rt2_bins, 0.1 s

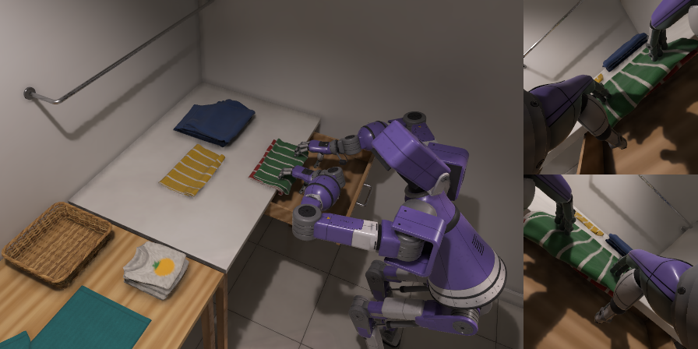R 602 -205 818, 42 4 -91, 88 23 41, 88, tips 15 -5 124, 21 98 125, 4 98 126, -13 99 121. L 586 -40 818, 41 4 -91, -91 5 -41, 88, tips 15 5 124, 21 -98 125, 4 -98 125, -12 -99 122. Base. Camera 125 1119 2032, 34 -64 -69, -86 -51 5

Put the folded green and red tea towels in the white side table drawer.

0 128 128 126 130 120 128 24 128 128 128 128 128 128 128 128 128 128 128 128 129 128 126 129 120 128 24 128 128 128 128 128 128 128 128 128 128 128 128 128 128 128
